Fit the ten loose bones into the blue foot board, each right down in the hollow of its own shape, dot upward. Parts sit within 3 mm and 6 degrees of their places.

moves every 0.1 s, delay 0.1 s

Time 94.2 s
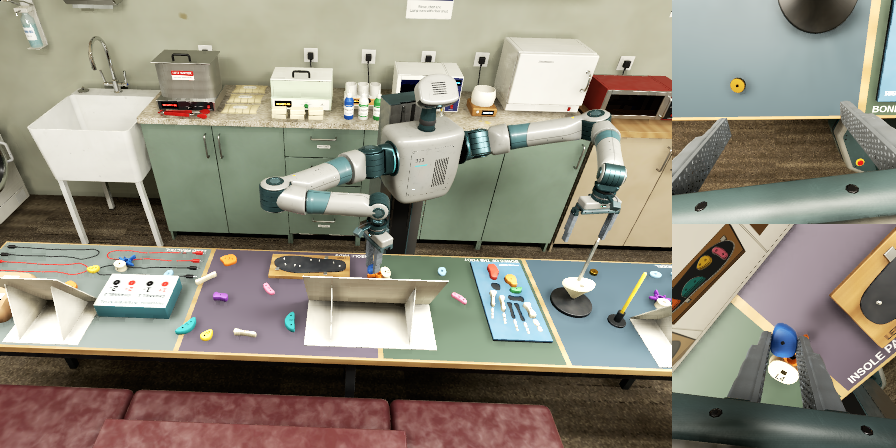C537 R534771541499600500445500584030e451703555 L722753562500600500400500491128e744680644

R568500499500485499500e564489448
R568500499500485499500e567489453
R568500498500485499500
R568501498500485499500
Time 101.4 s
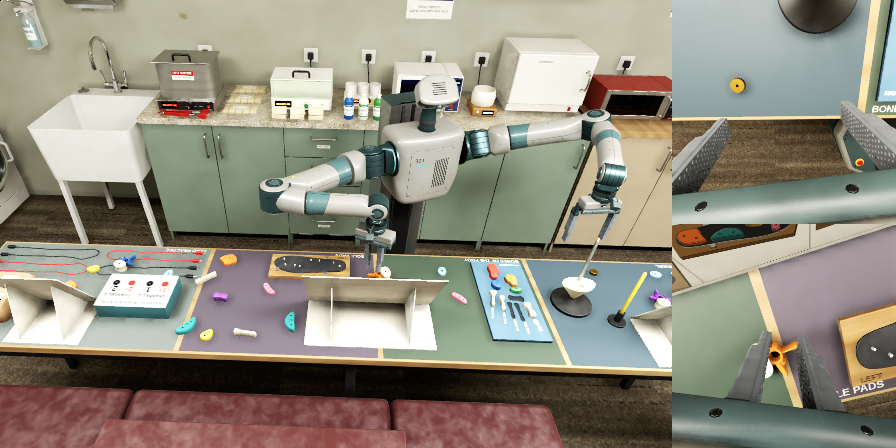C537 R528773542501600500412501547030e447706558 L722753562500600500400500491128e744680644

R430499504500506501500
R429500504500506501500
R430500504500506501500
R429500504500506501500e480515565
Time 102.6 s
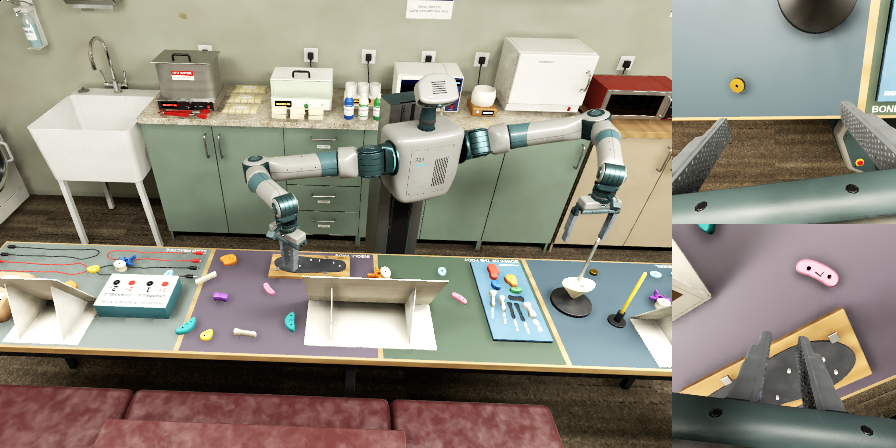C537 R452774545501600501425501566030e424721624 L722753562500600500400500491128e744680644

R429502503499506501500e500494518
R429502503500506501500
R430503503499506501500
R430503502499506502500e500497503
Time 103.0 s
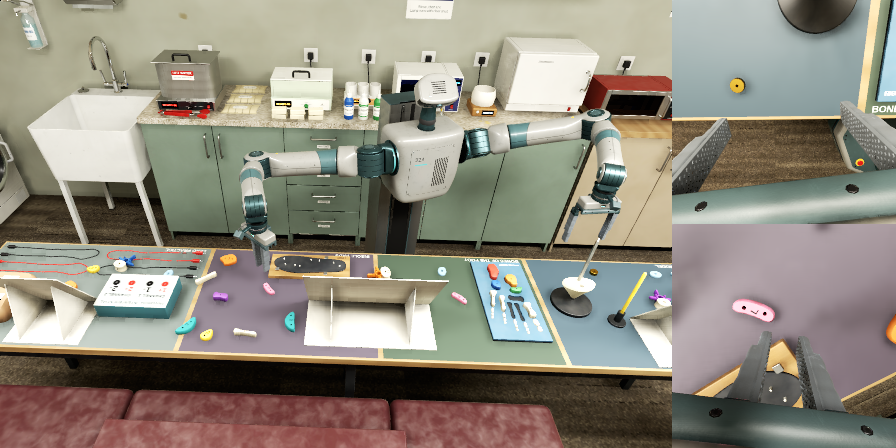C537 R431775546502600501429501570030e424719629 L722753562500600500400500491128e744680644

R430504502499506502500e500499499
R430505503500506502500e499498491
R430505503500506501500e499497486
R431505503500506501500e499496481
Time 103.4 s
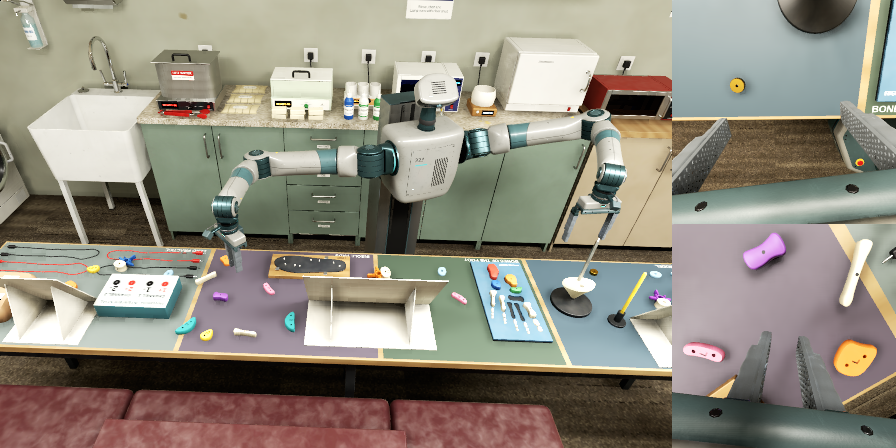C537 R406777547501600500434501575030e424718630 L722753562500600500400500491128e744680644

R438504501499505502500e499496479
R447505501499504502500e500497480
R462504500500503502500e501498483
R475502500
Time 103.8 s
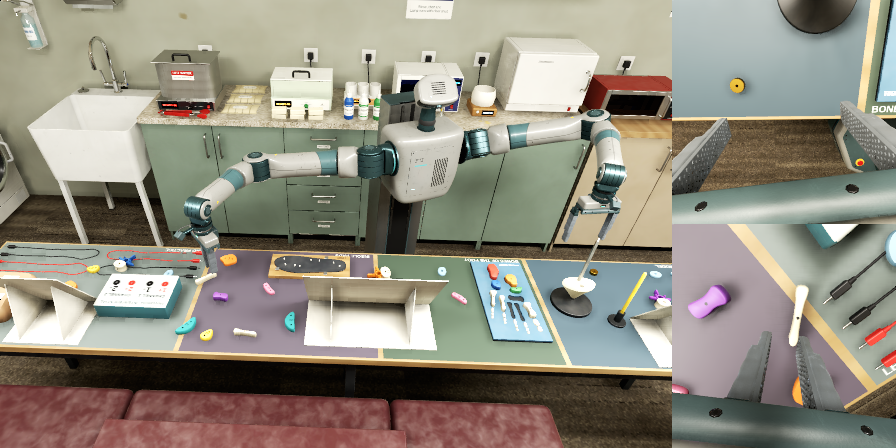C537 R384780548502600500439501579030e423717622 L721753562500600500400500491128e744680644

R487500499500501502500
hold
hold
hold
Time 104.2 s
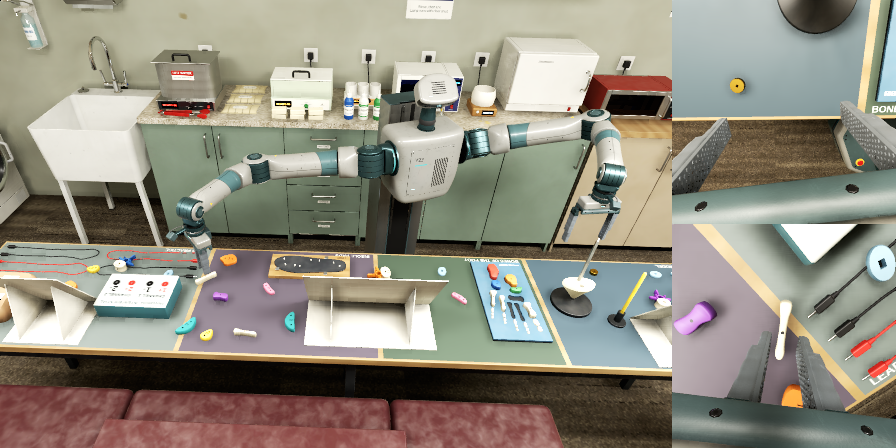C537 R380780547500600500440500580030e424717620 L722753562500600500400500491128e744680644

hold
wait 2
R503498501
hold
hold
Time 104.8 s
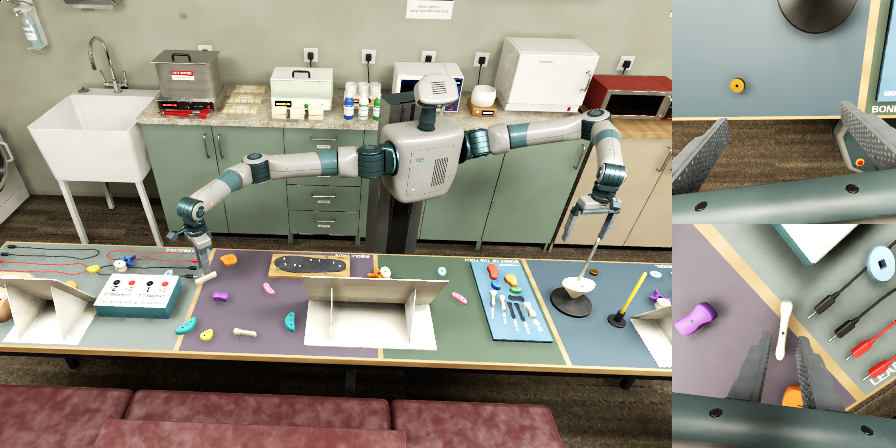C537 R381780547500600500440500580030e423717621 L722753562500600500400500491128e744680644

hold
hold
R501508501
R501516501500499500500
R501522501
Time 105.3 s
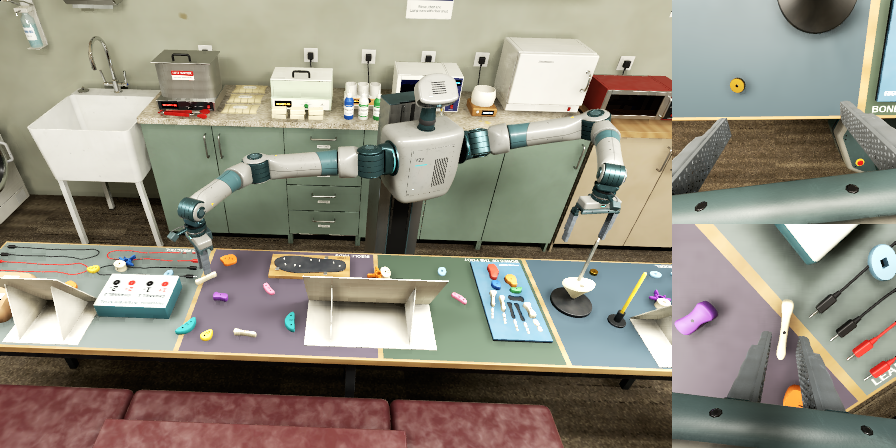C537 R381782547500600500439500580030e423717621 L722753562500600500400500491128e744680644

R501522501
R501517501
R501511501
hold
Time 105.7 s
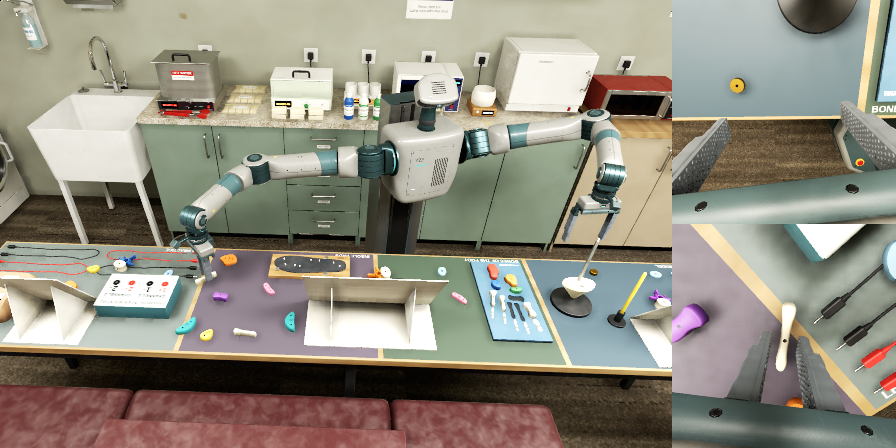C537 R381789547500600500439500579030e424718621 L721753562500600500400500491128e744680644

hold
hold
R500499501500500500470
hold
hold
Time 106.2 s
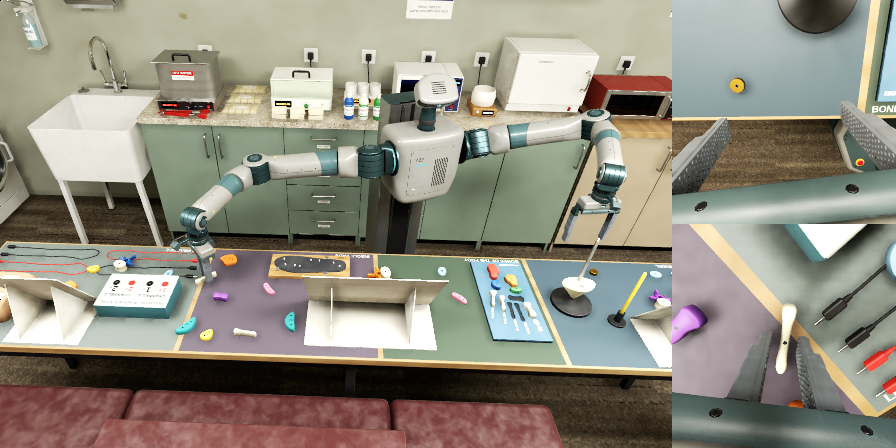C537 R381790547500600500439500579013e424718621 L722753562500600500400500491128e744680644

hold
R501497501
R501492501e500504499
R501485501e500501500
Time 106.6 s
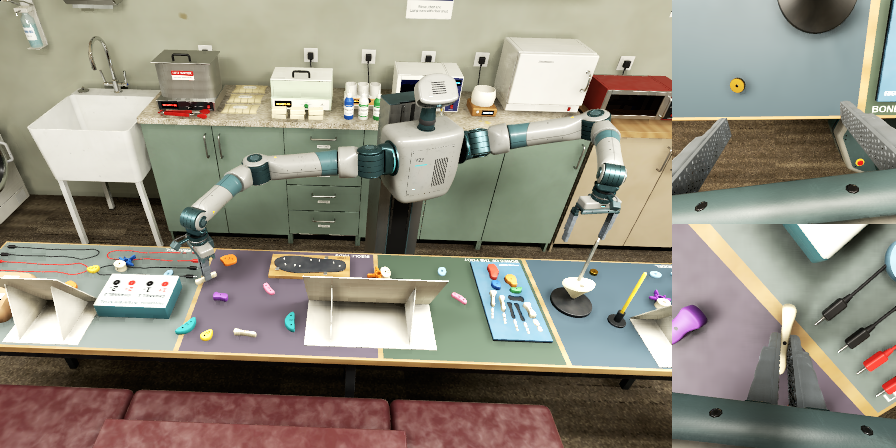C537 R381789547500600500439500579009e424718621 L722753562500600500400500491128e744680644

R500477501e500500499
R501472501e500496499
R501474501e500494499
R501480501e500496498
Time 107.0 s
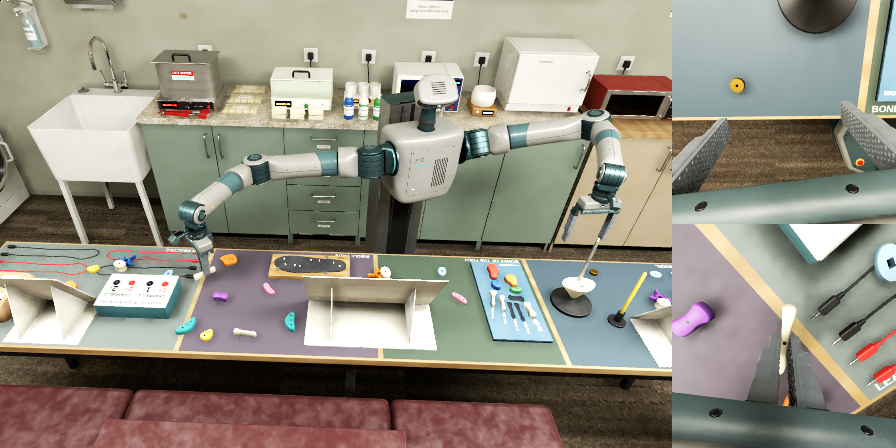C537 R381781547500600500439500579009e423717621 L722753562500600500400500491128e744680644

R500488501e500498497
Re500498498
hold
hold
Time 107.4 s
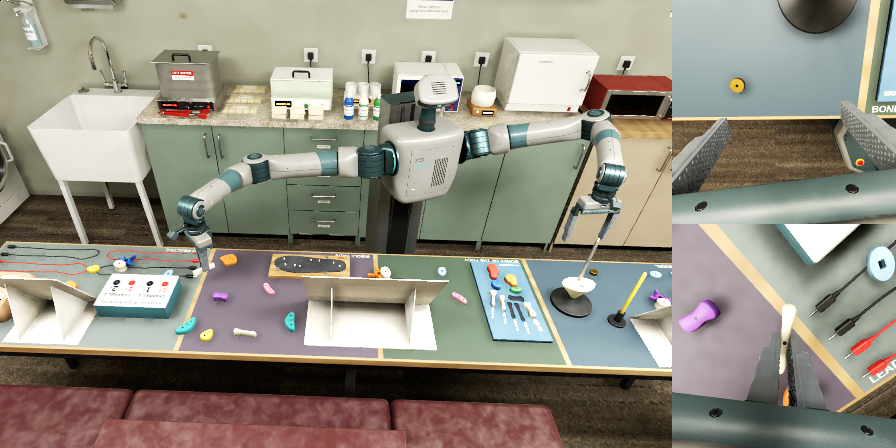C537 R381779547500600501439500579009e423717620 L721753562500600500400500491128e744680644

hold
R512499500
R525499498
R543498495e500503514
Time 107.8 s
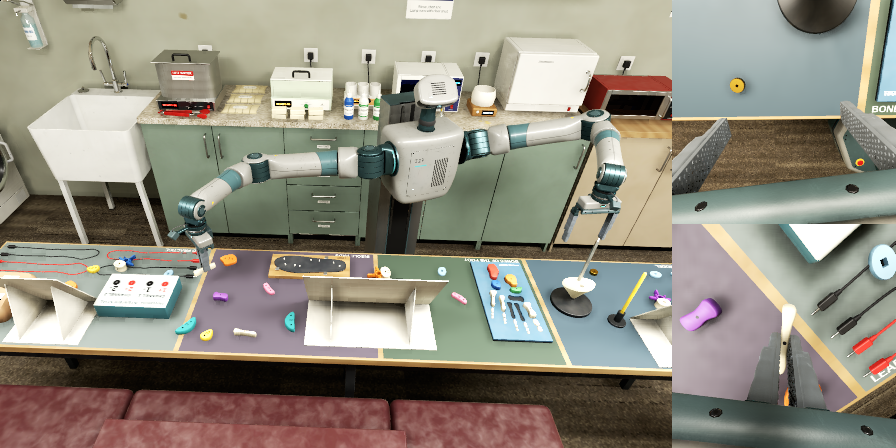C537 R383779547500600500439500579009e423716621 L721753562500600500400500491128e744680644

R555496494e500504514
R564495493e500504512
R568495494e501504511
R569494495e500504506
